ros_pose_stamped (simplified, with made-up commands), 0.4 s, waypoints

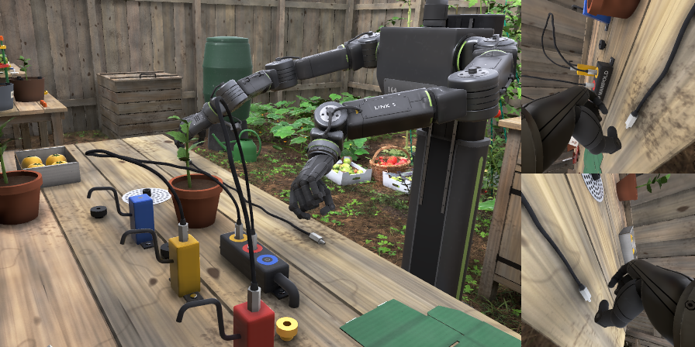R 695 -298 50, 0 -56 -83, 100 0 0, 14, tips 14 20 91, 14 58 91, 6 36 62, -8 34 56, -18 33 50. L 694 291 49, -1 56 -83, -100 0 0, 14, tips 14 -21 90, 14 -58 92, 5 -36 62, -8 -34 56, -18 -33 49. Base. Camera 1207 892 391, -51 -80 -31, -84 54 2
right_pose: {position: {x: 0.6952, y: -0.2978, z: 0.0497}, orientation: {x: 0.676, y: 0.677, z: -0.205, w: 0.205}}
right_gripper: {position: 0.0141}
right_thumb: {thumb_x: 0.0139, thumb_y: 0.0205, thumb_z: 0.0906}
right_index: {index_x: 0.0141, index_y: 0.0579, index_z: 0.0913}
right_middle: {middle_x: 0.0056, middle_y: 0.0364, middle_z: 0.0620}
right_ring: {ring_x: -0.0083, ring_y: 0.0337, ring_z: 0.0556}
right_little: {little_x: -0.0180, little_y: 0.0329, little_z: 0.0498}
left_pose: {position: {x: 0.6937, y: 0.2905, z: 0.0489}, orientation: {x: -0.678, y: 0.676, z: 0.207, w: 0.204}}
left_gripper: {position: 0.0141}
left_thumb: {thumb_x: 0.0137, thumb_y: -0.0207, thumb_z: 0.0904}
left_index: {index_x: 0.0140, index_y: -0.0584, index_z: 0.0916}
left_middle: {middle_x: 0.0048, middle_y: -0.0362, middle_z: 0.0620}
left_ring: {ring_x: -0.0084, ring_y: -0.0338, ring_z: 0.0557}
left_little: {little_x: -0.0182, little_y: -0.0334, little_z: 0.0492}
base: {forward: 0.0000, left: 0.0000, turn_left: 0.000}

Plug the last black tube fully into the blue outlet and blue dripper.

right_pose: {position: {x: 0.6971, y: -0.3011, z: -0.0025}, orientation: {x: 0.676, y: 0.677, z: -0.205, w: 0.205}}
right_gripper: {position: 0.0143}
right_thumb: {thumb_x: 0.0138, thumb_y: 0.0203, thumb_z: 0.0901}
right_index: {index_x: 0.0139, index_y: 0.0579, index_z: 0.0913}
right_middle: {middle_x: 0.0056, middle_y: 0.0364, middle_z: 0.0621}
right_ring: {ring_x: -0.0084, ring_y: 0.0337, ring_z: 0.0556}
right_little: {little_x: -0.0175, little_y: 0.0331, little_z: 0.0491}
left_pose: {position: {x: 0.6927, y: 0.2903, z: -0.0015}, orientation: {x: -0.677, y: 0.675, z: 0.208, w: 0.208}}
left_gripper: {position: 0.0143}
left_thumb: {thumb_x: 0.0137, thumb_y: -0.0208, thumb_z: 0.0904}
left_index: {index_x: 0.0134, index_y: -0.0582, index_z: 0.0913}
left_middle: {middle_x: 0.0047, middle_y: -0.0363, middle_z: 0.0621}
left_ring: {ring_x: -0.0084, ring_y: -0.0337, ring_z: 0.0550}
left_little: {little_x: -0.0181, little_y: -0.0335, little_z: 0.0488}
base: {forward: 0.0000, left: -0.0001, turn_left: 0.000}
